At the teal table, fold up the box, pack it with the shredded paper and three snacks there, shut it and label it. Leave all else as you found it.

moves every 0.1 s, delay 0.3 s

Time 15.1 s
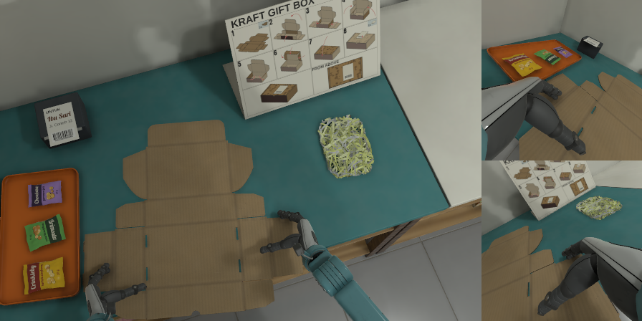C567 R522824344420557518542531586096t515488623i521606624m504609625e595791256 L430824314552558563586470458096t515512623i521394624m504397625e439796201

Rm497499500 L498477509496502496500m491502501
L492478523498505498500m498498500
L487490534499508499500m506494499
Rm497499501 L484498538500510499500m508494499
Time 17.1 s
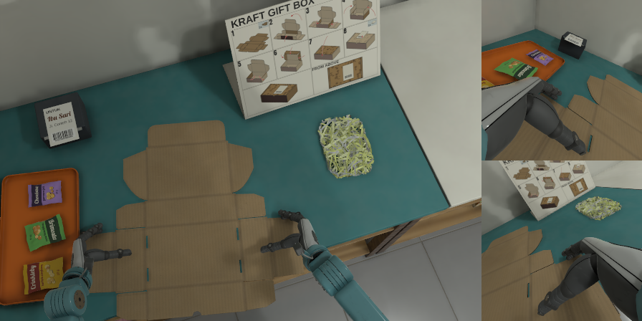C567 R523824344420557519542531585096t515488623i521606624m504606625e595791256 L421824334563557552575470442096t515512623i521394624m505394625e424790225

L507501477500494500500
Rm498501500 L507501477500494499500m499501500e512505475
L507501477500494499500
L507501477499494500500
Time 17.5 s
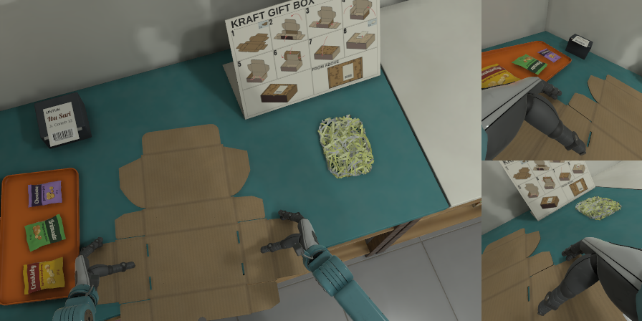C567 R522824344420557518542531585096t515488623i521606624m504604626e595791256 L424824326559558557580470448096t515512623i521394624m505393625e431794214

Rm499502500 L506501477499494500500
L505501479500495500500m498501500e509501478
Rm499503500 L504501487500497499500e502499486
R500502500m498503499
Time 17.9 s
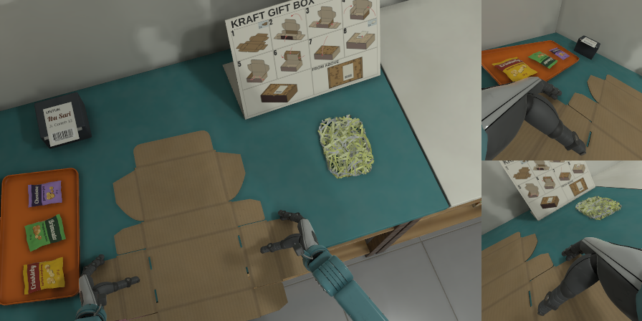C567 R522824344420557518542531585096t515488623i521606624m504604626e595791256 L426824315553558563585470456096t515512623i521394624m505394625e437796204

Rm498503499 Lm498499500
Rm498504499
hold
Lm499498500
R500500502 L501499501500501500500t500493502i500502501m499500500
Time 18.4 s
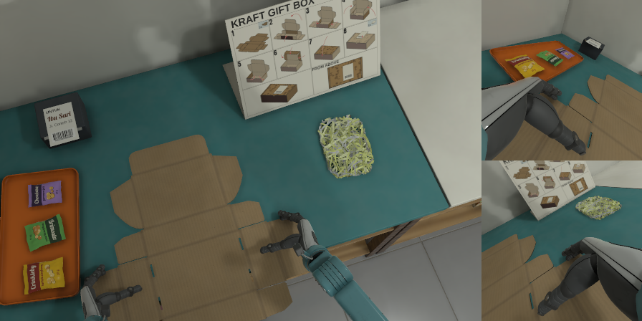C567 R522824344420557518542531585096t515488623i521606624m505605625e595791255 L427824312552557564585470458096t515512623i521394624m504395625e438795200

R499491509496502502500m497504499 L509487501501506503500t500487501i500508501m500499500
R496481517494503505500 L520475501502511507500t500485501i500511501
R494481522491504509500m500501500 L531480498503517511500t500489500i500513500
R494489523489505511500m502498501 L540493494503522514500t500501500i500502500m500501500
R495493524488505512500 L545500492504524515500t500491500i500506500m500508500
R496494524488505512500 L546501491504524514500t500497500i500502500m500502500
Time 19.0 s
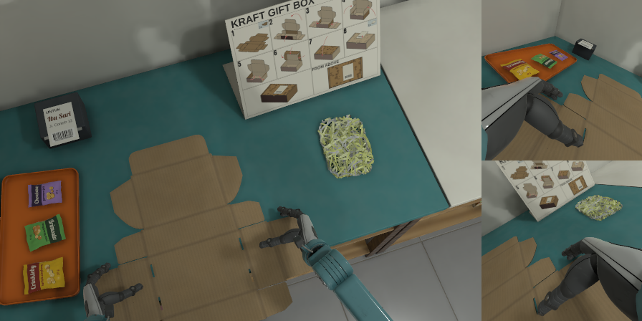C567 R521818349417553517542541581096t515488623i521606624m502609625e593791262 L435817312555561557580479444083t516497625i521406626m504394625e435795199

R496495523487506512500 L547501490504524514500i500504500m500506500
R496496523487506512500 L548501490504524515500i500502500m500508500
R496497524488505512500 L549504490505523514500m500512500
R496497524488506512500 L549507491506520513500t500499500m500501500e499501506
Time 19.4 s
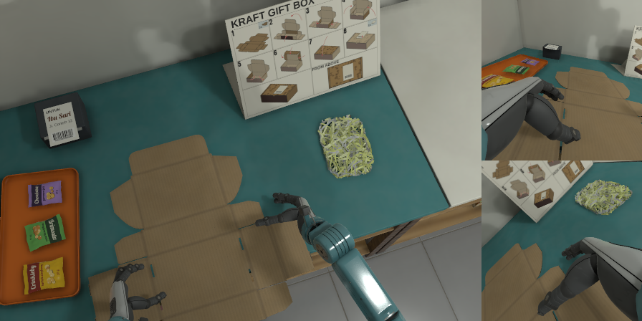C567 R518815358410542514539560570096t515488623i521606624m504607626e588790272 L453817308558570542562496421074t515493625i521410626m504398625e431793197

R497497524488506512500 L544515494507513509500t500483499i500511500m500502500
R497497522489505511500 L536520498508506505500t500501500i500501500m500502500
R499498514493503507500 L521515500505502502500i500498500m500505500
L507505500502501501500m500505500
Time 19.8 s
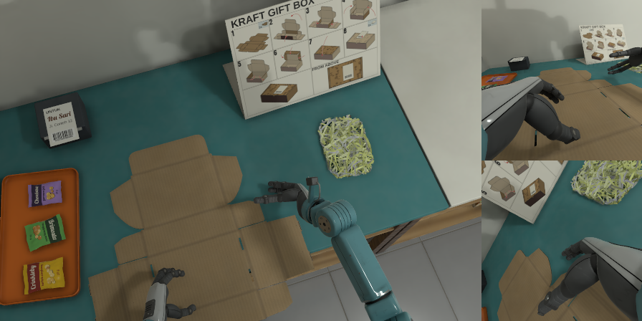C567 R516813368405528516532578553096t515488623i521606624m504607626e581787281 L473820304553579531534513407070t516493625i521412626m504406626e432794198

R499500500 L500501500
hold
R500500500
hold
